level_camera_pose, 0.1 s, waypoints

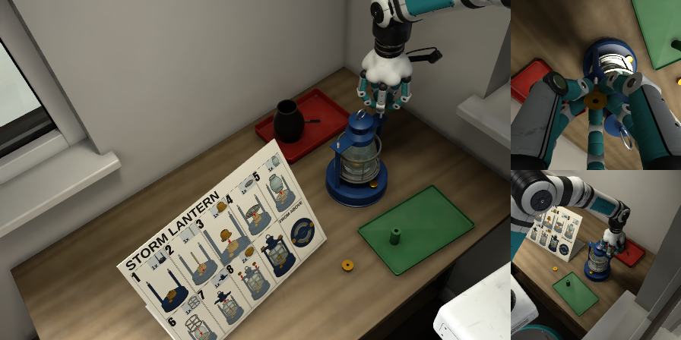R 196 814 810, 0 100 0, -80 0 -60, 20, tips 0 -18 146, 18 -6 146, 10 15 146, -11 15 146, -18 -6 146. Base. Camera 1065, -9 78 61, 99 12 0
R549704453500600500420500440020t500500500i500500500m500500500r500500500l500500500 B500500500

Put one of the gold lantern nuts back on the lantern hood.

R549705452500600500421500439006t500508496i489504494m493490494r508490494l511502495
